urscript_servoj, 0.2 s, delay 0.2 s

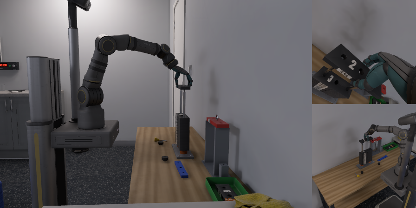R joints 38 16 65 93 -42 52 45, 536 108 372, 1 -2 -100, 99 -11 1, 43, tips 13 13 104, 20 67 105, 5 71 105. Torso joints 528. Base. Camera 351 -1188 438, 3 99 -13, 100 -3 0
servoj([0.6708, 0.2816, 1.1331, 1.6173, -0.7293, 0.9009, 0.7932])
rq_move(118)
set_thumb([0.013, 0.013, 0.104])
set_index([0.020, 0.067, 0.105])
set_middle([0.005, 0.071, 0.105])
set_torso([0.528])
set_base([0.000, 0.000, 0.0000])

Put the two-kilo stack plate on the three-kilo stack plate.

servoj([0.6654, 0.2809, 1.1228, 1.6433, -0.7399, 0.8760, 0.8120])
rq_move(165)
set_thumb([0.017, 0.056, 0.086])
set_index([0.018, 0.045, 0.100])
set_middle([0.005, 0.044, 0.097])
set_base([0.000, 0.000, -0.0001])
